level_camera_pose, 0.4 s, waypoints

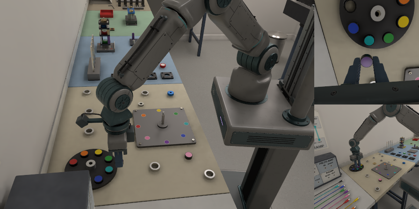R -83 572 522, 1 100 0, -14 0 99, 24. Base. Camera 1490, 3 58 81, 100 -5 0
R479643380501600500486500599024 B500500500

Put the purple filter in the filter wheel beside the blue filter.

R459645372501600500486500599000
